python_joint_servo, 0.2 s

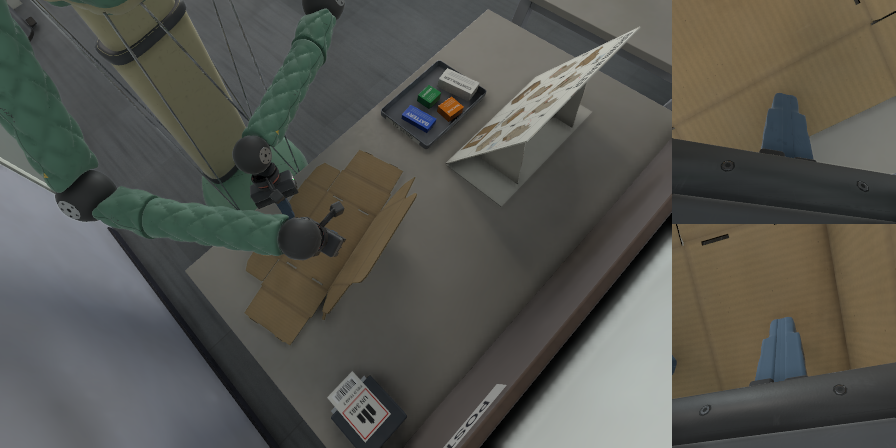R joints 13 25 -27 92 51 -85 -69, 679 -169 52, -3 42 -91, 100 6 -1, 0. L joints 25 12 -74 98 6 -80 38, 546 -185 41, 40 -12 -91, -57 -81 -14, 0. Torso joints 924. Base. Camera 941 -374 929, -29 25 -93, 80 59 -9
right.servo_j([0.235, 0.428, -0.464, 1.612, 0.889, -1.475, -1.204])
right.gripper.move(0.000)
left.servo_j([0.428, 0.206, -1.291, 1.704, 0.102, -1.389, 0.668])
left.gripper.move(0.000)
torso.move(0.924)
base.move(0.000, 0.000, 0.000)

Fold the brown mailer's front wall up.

right.servo_j([0.228, 0.400, -0.471, 1.576, 0.860, -1.447, -1.220])
left.servo_j([0.461, 0.224, -1.319, 1.717, 0.197, -1.408, 0.550])
left.gripper.move(0.001)
